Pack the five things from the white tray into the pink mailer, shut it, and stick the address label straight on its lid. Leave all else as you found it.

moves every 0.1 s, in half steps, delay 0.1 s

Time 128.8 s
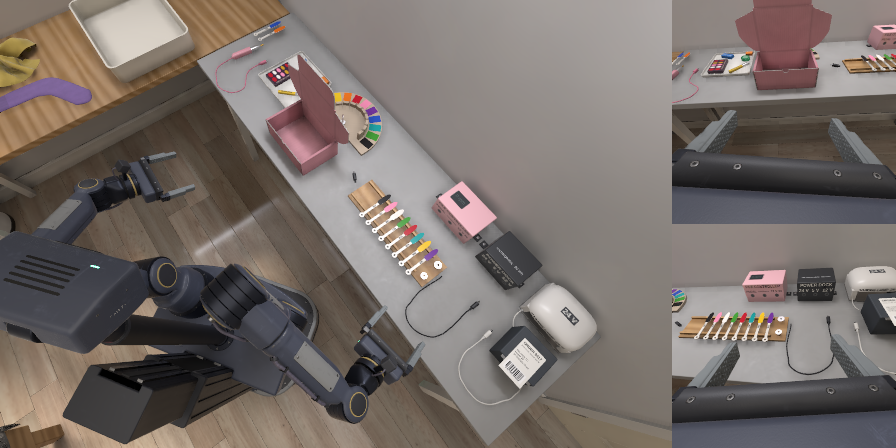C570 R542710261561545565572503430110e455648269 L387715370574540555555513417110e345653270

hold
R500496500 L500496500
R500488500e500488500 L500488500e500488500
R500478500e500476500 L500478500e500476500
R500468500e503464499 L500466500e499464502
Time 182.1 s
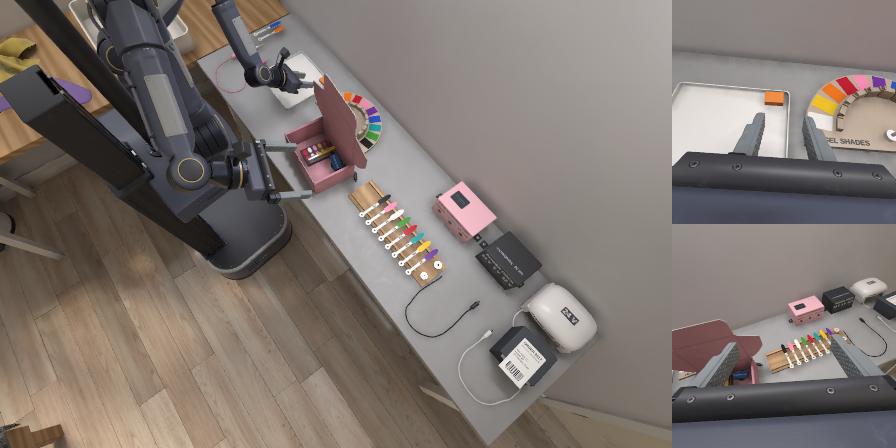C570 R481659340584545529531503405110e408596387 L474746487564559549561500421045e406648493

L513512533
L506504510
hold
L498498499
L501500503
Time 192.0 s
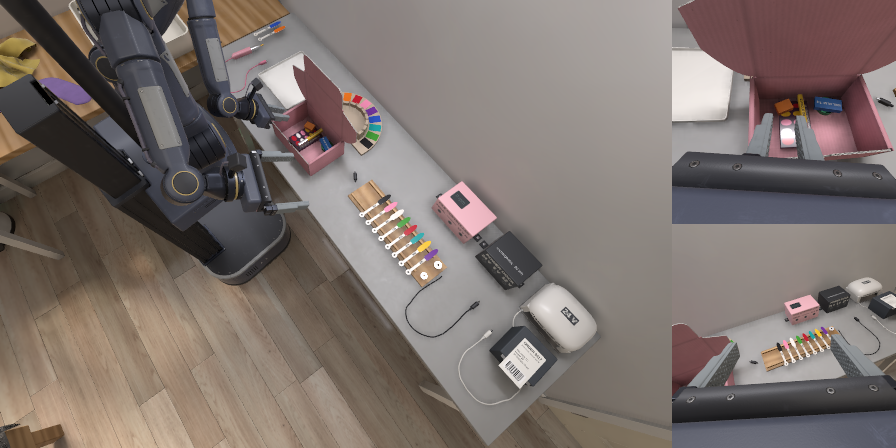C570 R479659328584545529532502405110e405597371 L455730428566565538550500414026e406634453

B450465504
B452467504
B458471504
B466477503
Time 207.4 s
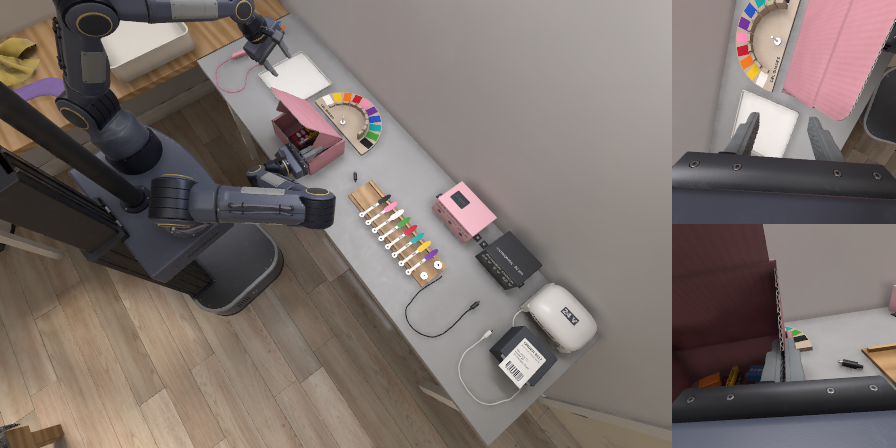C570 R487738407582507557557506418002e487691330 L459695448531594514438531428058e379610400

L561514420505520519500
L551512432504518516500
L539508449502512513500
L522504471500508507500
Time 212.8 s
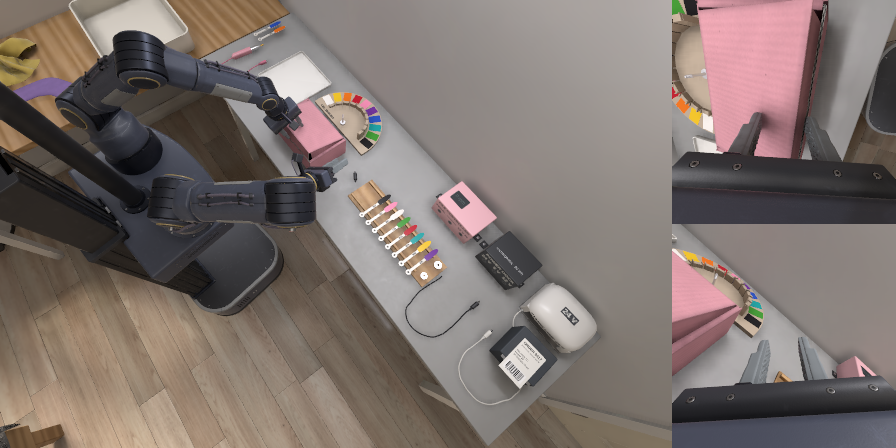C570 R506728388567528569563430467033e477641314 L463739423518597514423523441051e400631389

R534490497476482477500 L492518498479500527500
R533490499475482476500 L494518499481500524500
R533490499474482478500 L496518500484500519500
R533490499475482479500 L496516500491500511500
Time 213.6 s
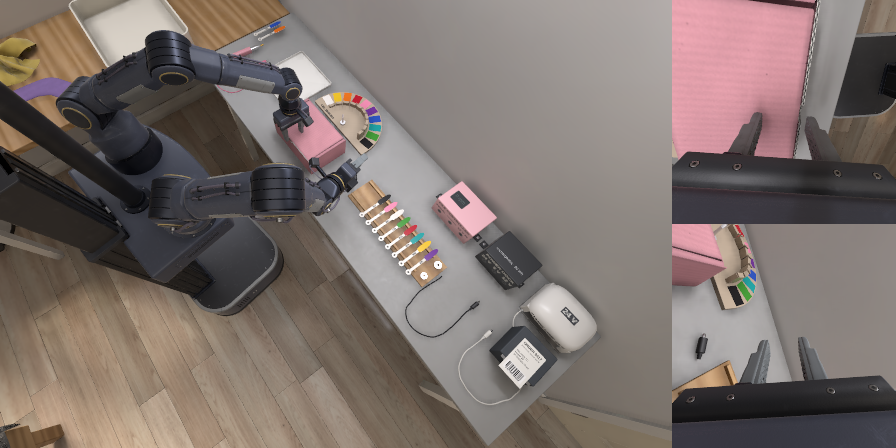C570 R521726387557533575540409509033e473634315 L462745423496600497421495439051e406640399

R532490498477484480500
R525494496481488484500
R516494500488492488500
R506496501494496494500
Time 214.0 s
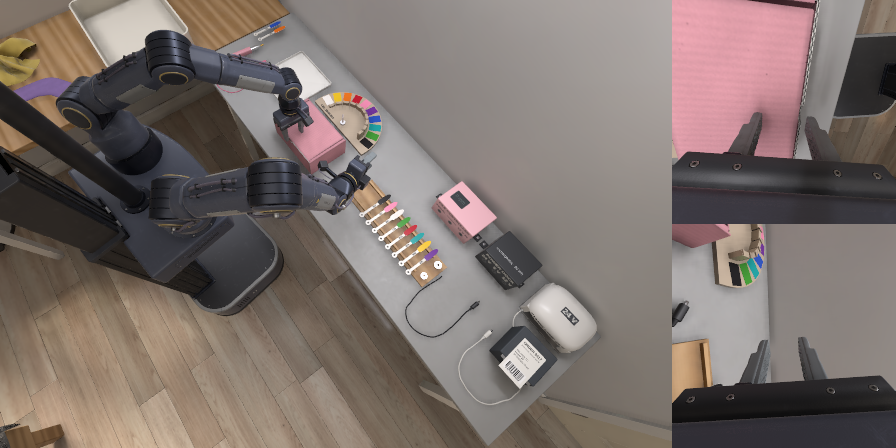C570 R529724386554537576523407529033e472632317 L462745423496600497421495439051e406640399

hold
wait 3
R496498500
hold
R496496500
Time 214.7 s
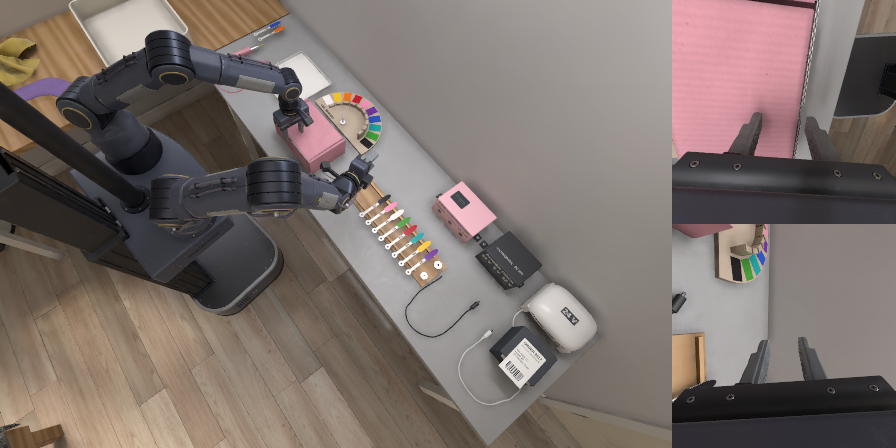C570 R529724386553538576522407531033e472632317 L462745423496600497421495439051e406640399

hold
hold
R497498501
L497492501
L497472501
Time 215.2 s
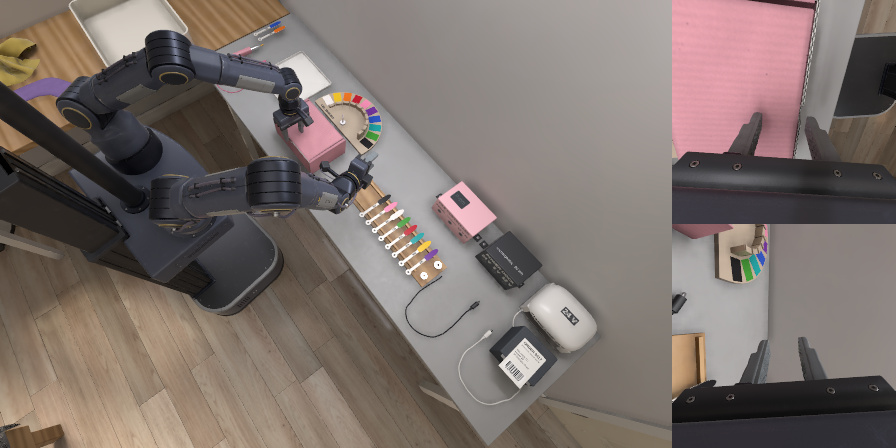C570 R529724386553538576522407531033e472632317 L462745423496600497421495439051e406640399

R497498501 L495456504498498496493
L491452511492496491500
L486462520486492485500
L483472529481488477500
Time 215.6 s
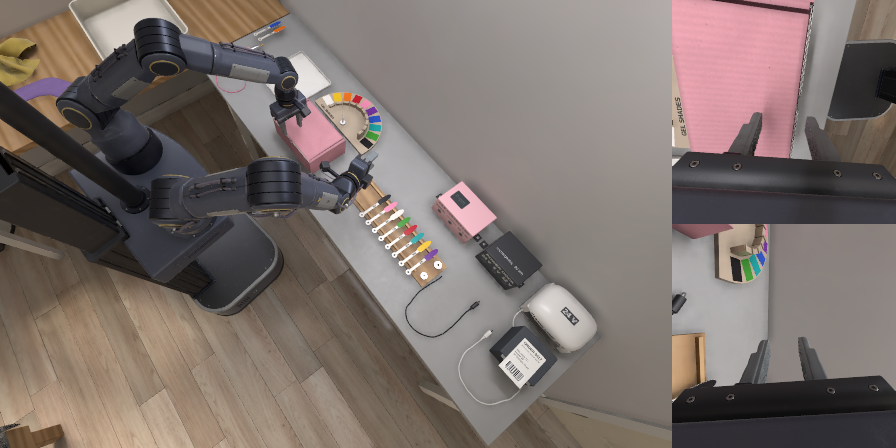C570 R529724387553538576522407531033e472632317 L461736425502600491422496437047e401632403

L481480533478486474493
L480482535477488473493
L480482535477488473493
L480480535477486473493
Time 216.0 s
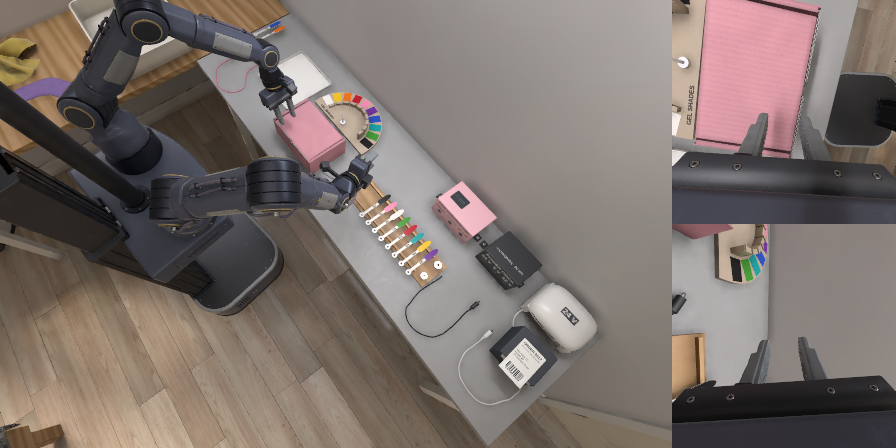C570 R529724387553538576522407531033e472632317 L457732432522595476428500431033e392624419

L480480535477486473493
L480480535477486473493
L482480536477488473493
L481478537478486471493
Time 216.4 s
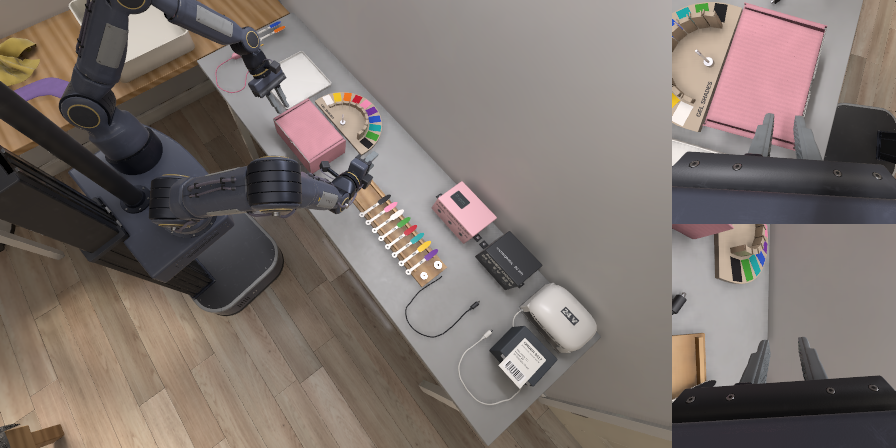C570 R529724387553538576522407531033e472632317 L454728438541585466435501424020e384621432

L479478536477486473493
L479478536478488474494
L482480536480488475496
L483482529483490478497
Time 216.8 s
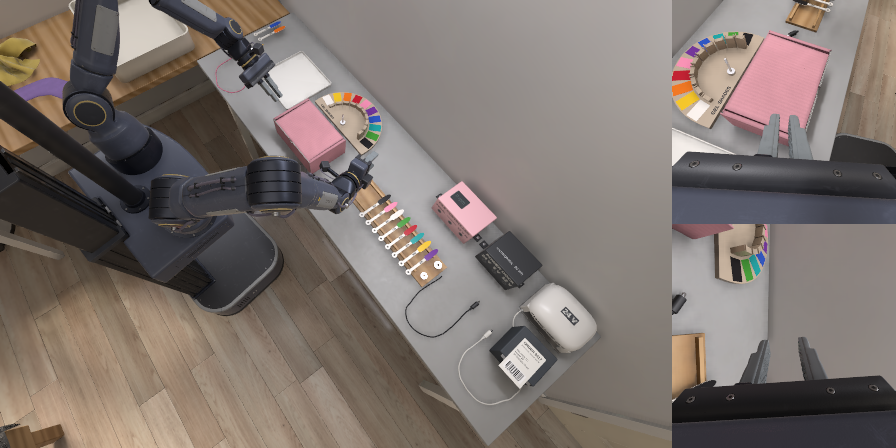C570 R529724387553538576522407531033e472632317 L450724446560569459442501418007e371623449

L488488516487494486497
L493494508
hold
hold
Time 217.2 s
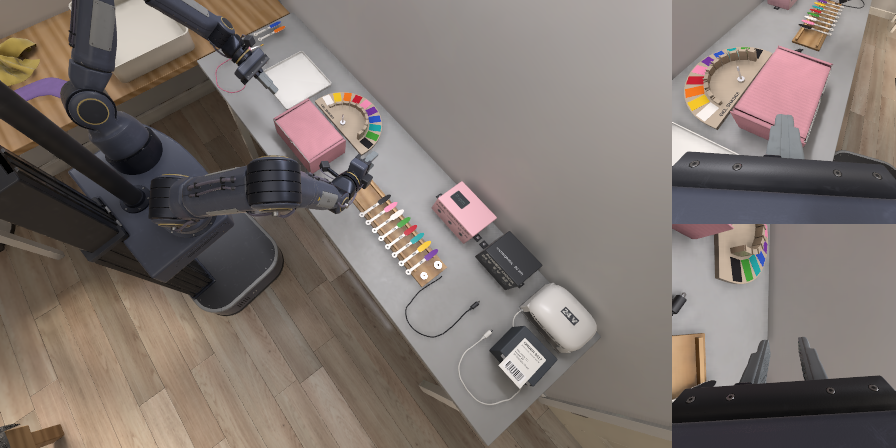C570 R529724387553538576522407531033e472632317 L448722450567560457446500416000e364625456

hold
hold
L498500499
hold
hold
L497498498
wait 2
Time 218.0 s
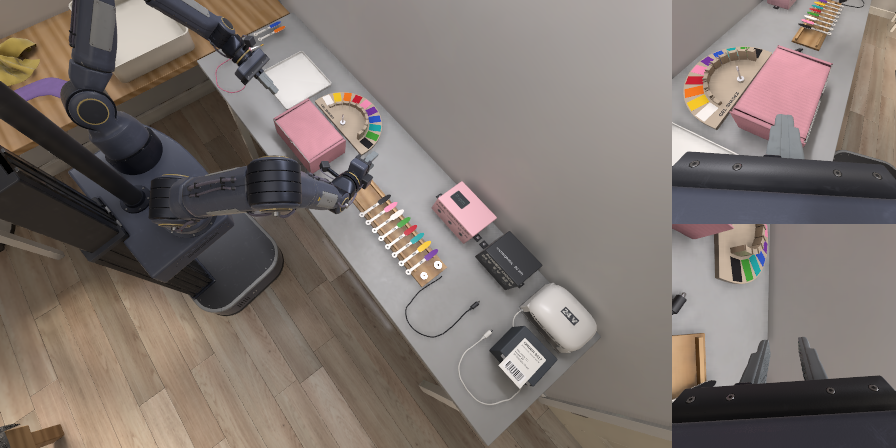C570 R529724387553538576522407531033e472632317 L448722449567561457446500416000e364625456

B500496499
B500489497
B499481495
B498474493
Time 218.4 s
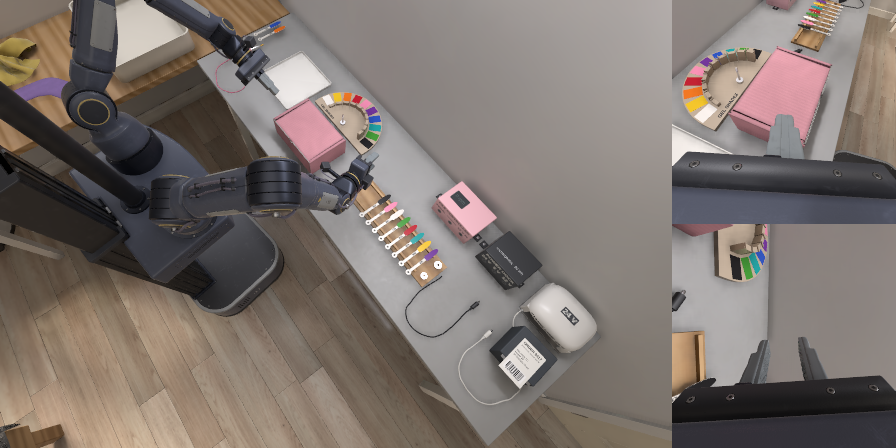C570 R530723385554538575522407531033e473632315 L450722448567560456445500416000e366625454

B498465490
B498458488
L502500497 B498453487
B497447486
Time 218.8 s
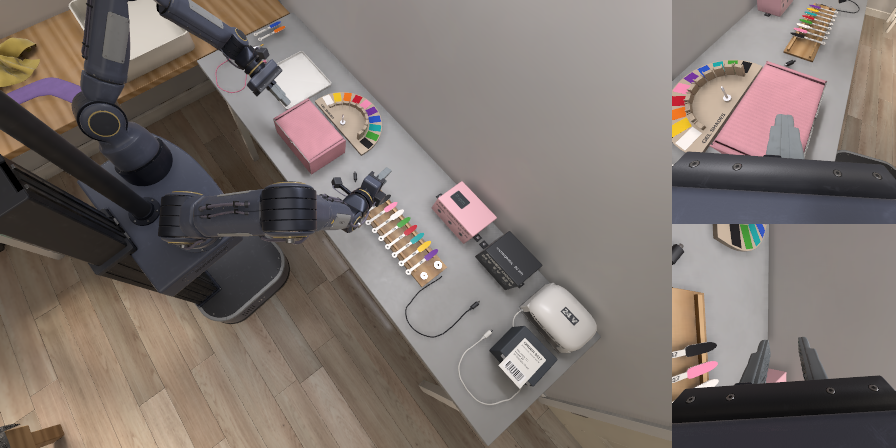C570 R540724370556538574522407530033e481632301 L462722435565560454443500418000e378625444

B497442484
B497438483
B496433482
B496429481
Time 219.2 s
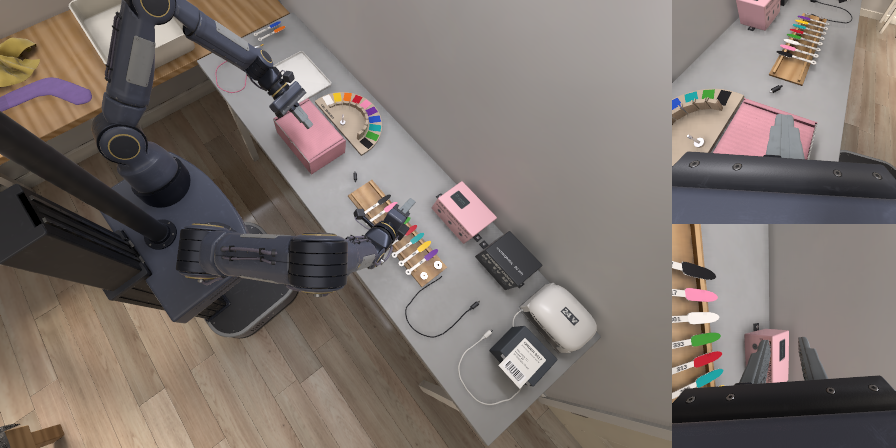C570 R557724343559538571524407529033e494632278 L481723412563560452439500420000e398625425

B496428480
B496426479
B495426479
B495426479
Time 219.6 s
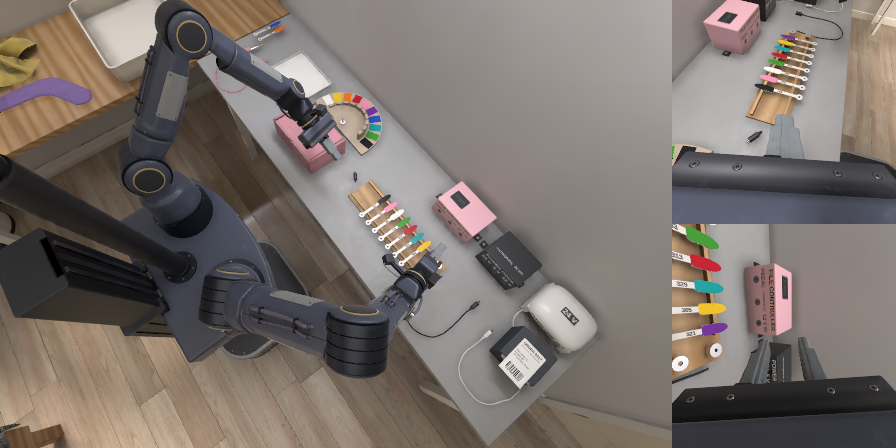C570 R576724309563538568526407528033e510632247 L505723382560561448435500424000e422625400

B496428480
B496430481
B496435482
B497439483
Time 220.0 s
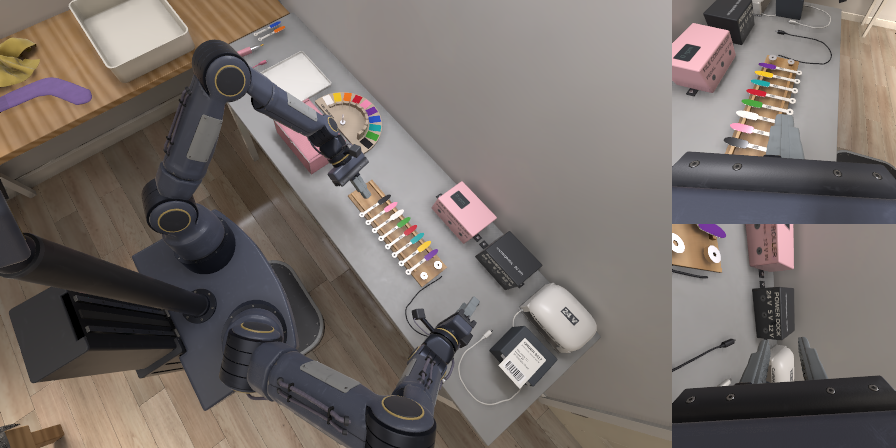C570 R595724268567538564527407526033e526632208 L529723346557561444430500429000e450625366

B497443485
B497449486
B498454487
B498461489
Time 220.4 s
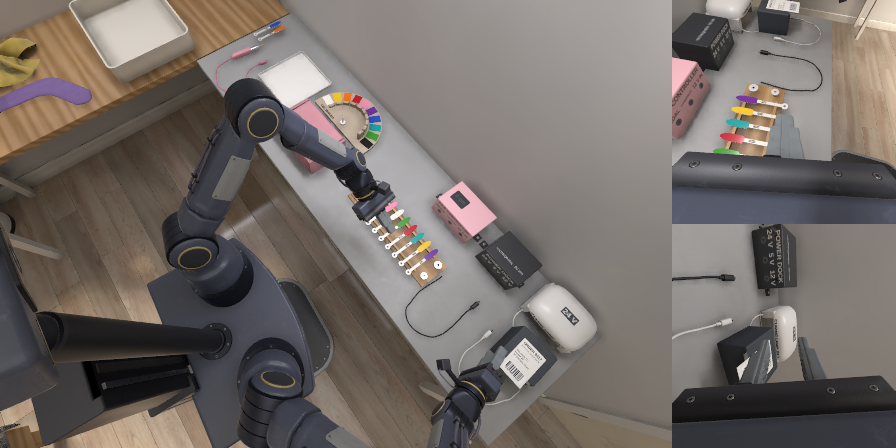C570 R607724240570538561529407525033e534632184 L544723320554561442427500432000e465625345

B498467491
B499475493
B500483495
B500491498
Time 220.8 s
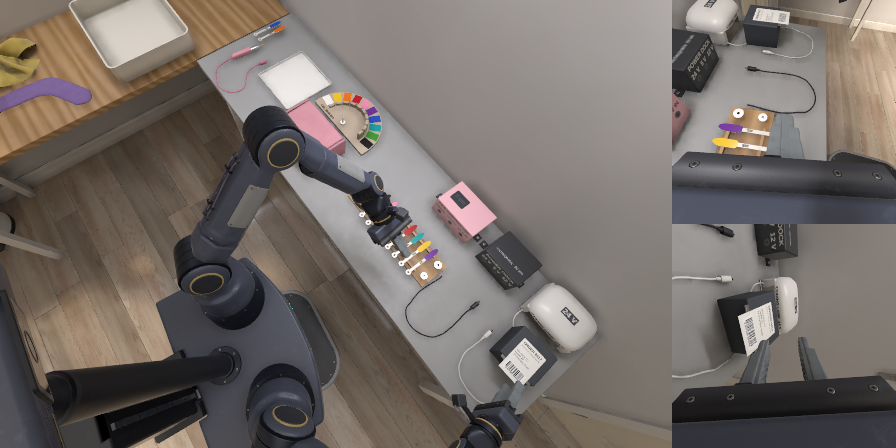C570 R612724225571538559529407524033e538632174 L551722307553561441425500434000e471625336

hold
hold
hold
hold
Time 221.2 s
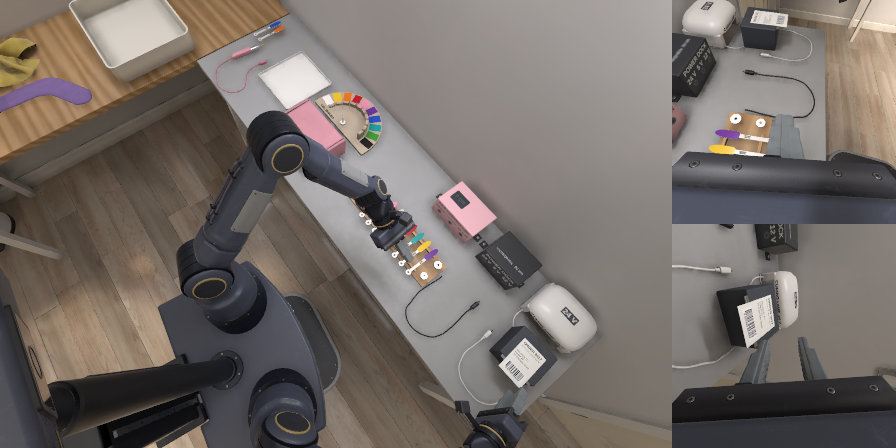C570 R613724223572538559529407524033e539632171 L552723306553560440425500434000e473625334

hold
hold
hold
R501516503502500497500
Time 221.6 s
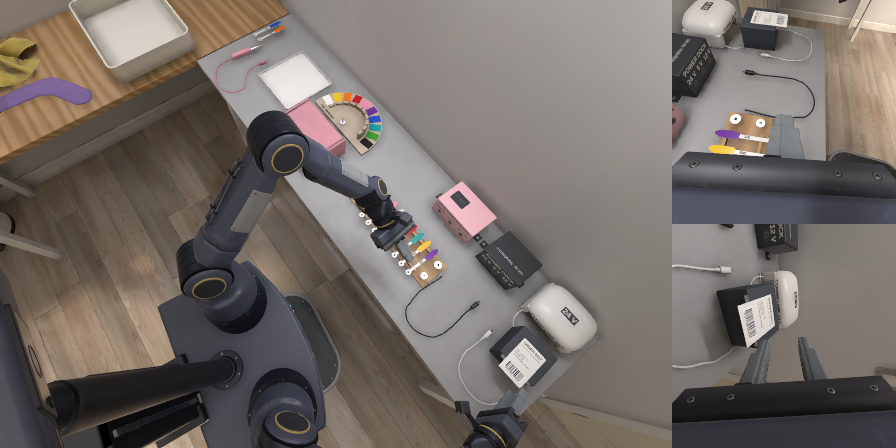C570 R613724223572538559529407524033e539632171 L552723305553561440425500434000e473625334

R505538507503500495500
R509560512506498494500
R511568513507498492500
R513570514508498491500
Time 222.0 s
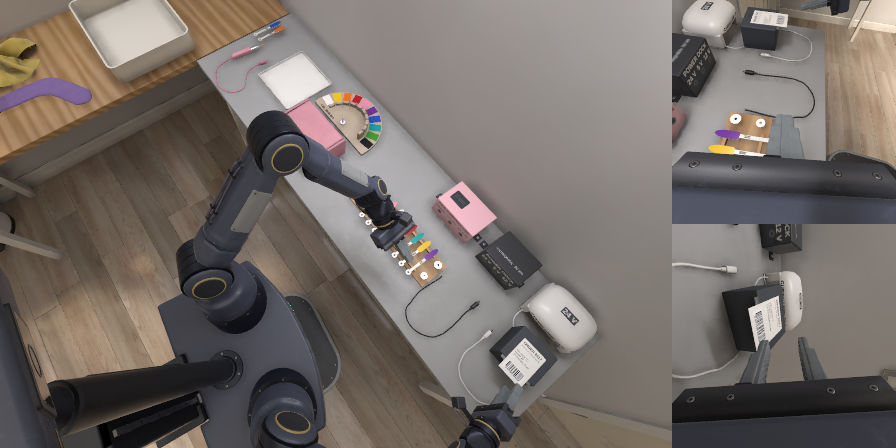C570 R615735225572532561525405521033e546645171 L552723305553561440425500434000e473625334

R514558515508498491500
R519536518
R522516522502500497500
R524504526
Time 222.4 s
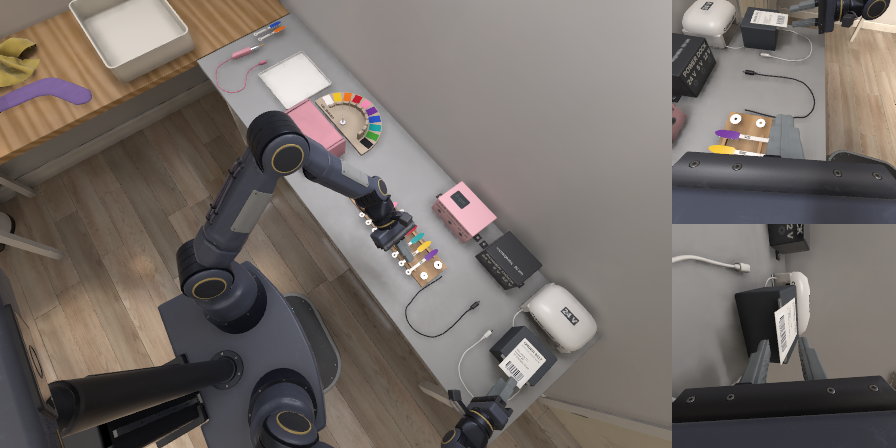C570 R619744229573527563520404517033e552657172 L552723305553561440425500434000e473625334

R524504523501500498500
R515500514
hold
hold
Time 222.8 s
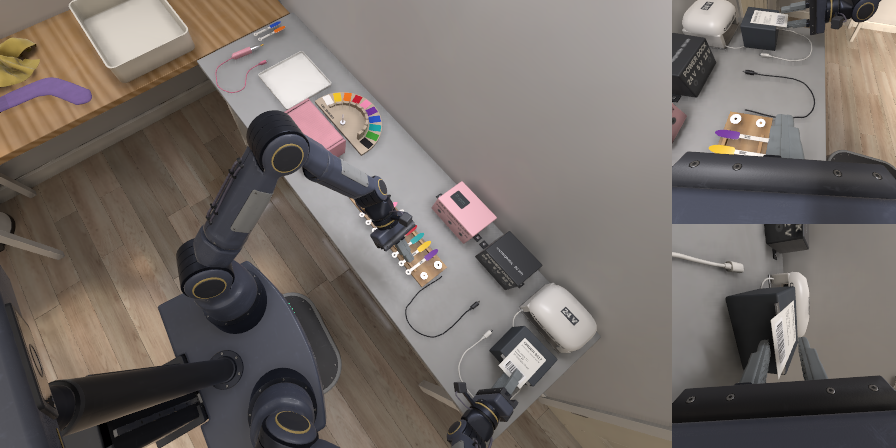C570 R623745232573526563520403517033e553659174 L552723305553561440425500434000e473625334

R497498501500500500467
hold
hold
hold
hold
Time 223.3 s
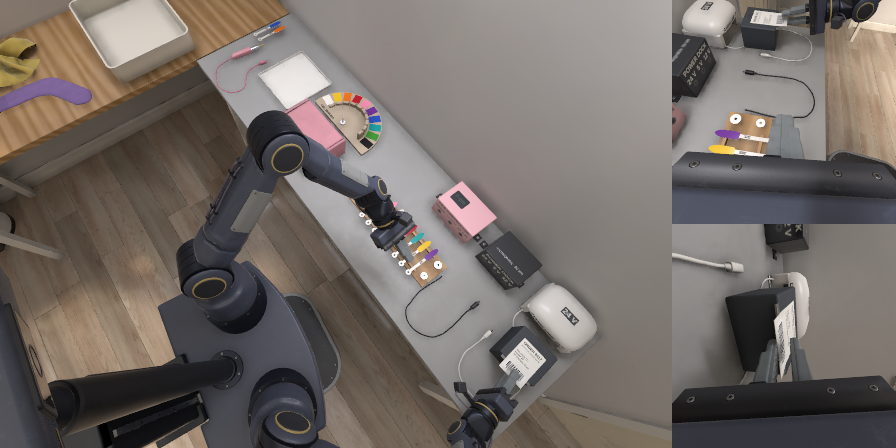C570 R623745232573526563520403517000e553659174 L552723305553561440425500434000e473625334

hold
R498494499
R500482500494500506500
R501466503491500511500
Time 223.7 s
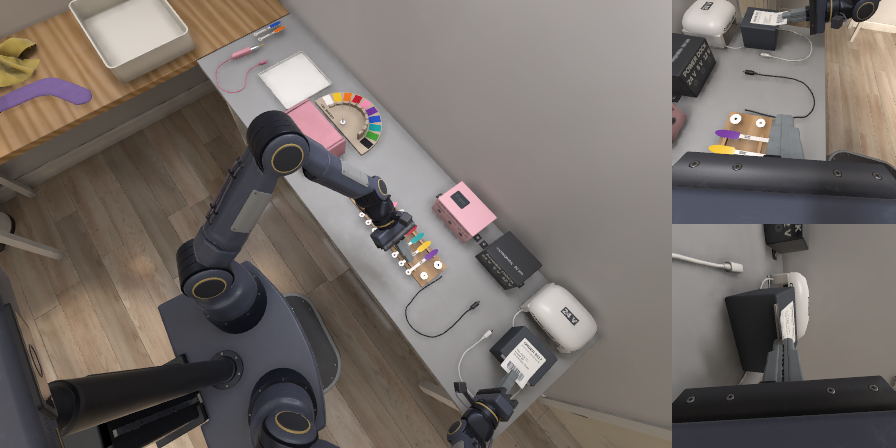C570 R623744232573526563520404517000e553659174 L552723305553561440425500434000e473625334

R504452505492502509500
R506444506494502506500
R508432509
R508426509
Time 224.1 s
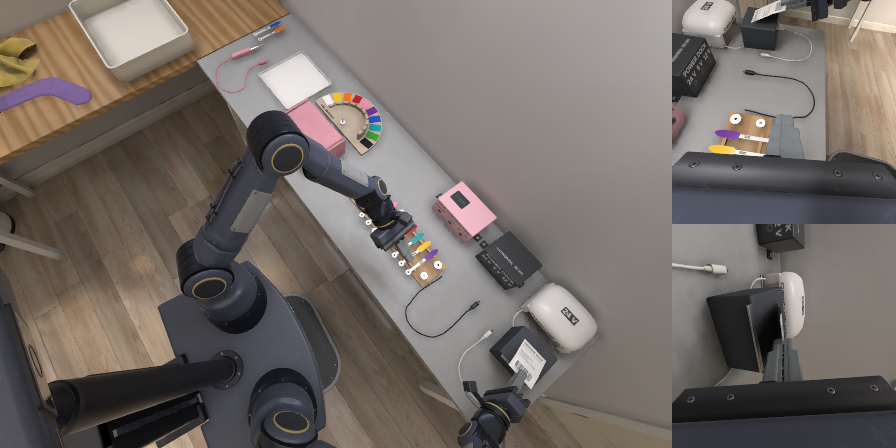C570 R625733233572534561526406522000e549645176 L552723305553561440425500434000e473625334

R507430508
R505444507
R501468505
R499488502
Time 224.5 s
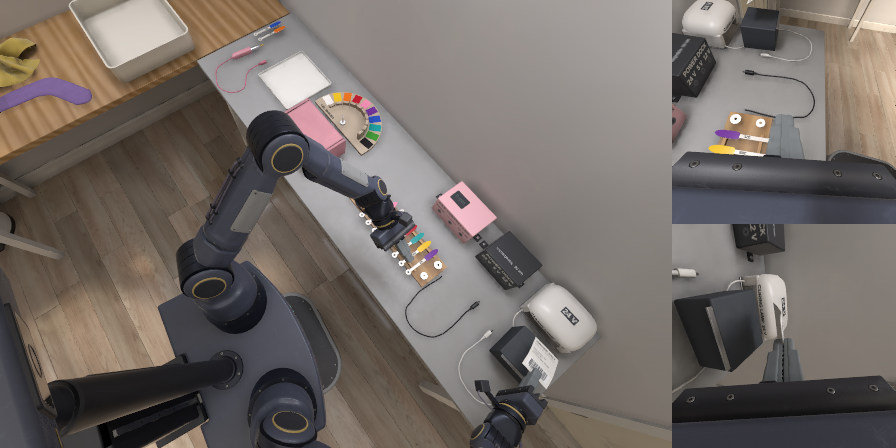C570 R626722235572534561526406522000e545638176 L552723305553561440425500434000e473625334

hold
hold
hold
hold
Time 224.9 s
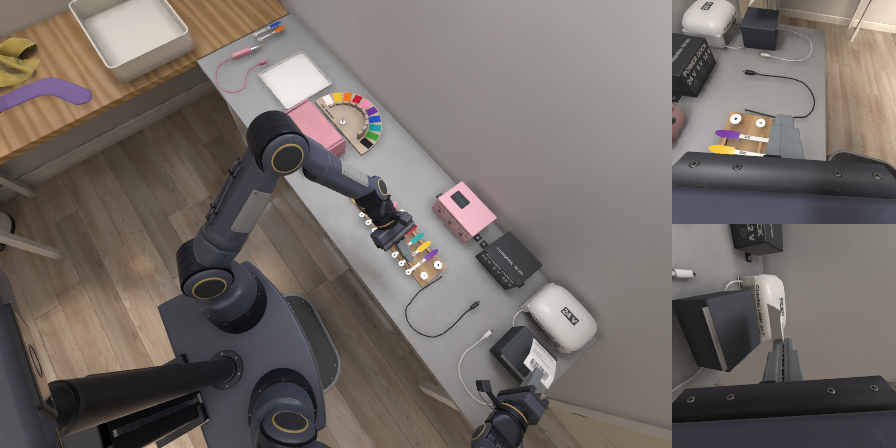C570 R626721235572534561526406522000e545637176 L552723305553561440425500434000e473625334

R498498499
hold
R498498499
hold
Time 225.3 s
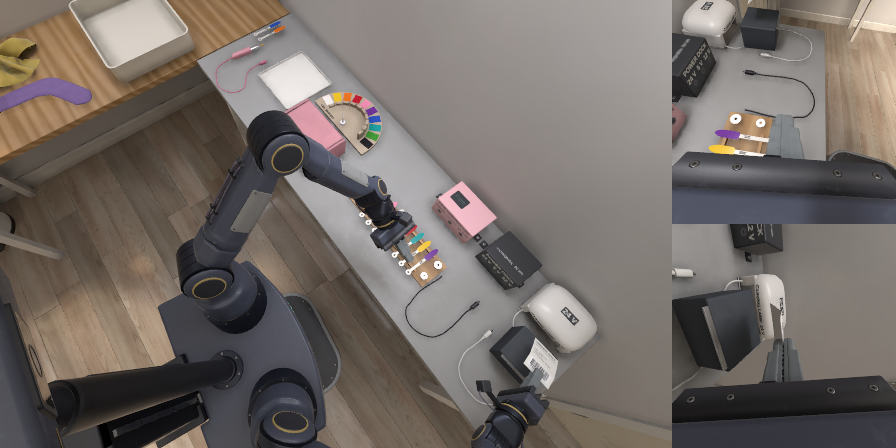C570 R626721235572534561526406522000e545638176 L552723305553561440425500434000e473625334

hold
B500503501
B500510505
B500521512
B501532518
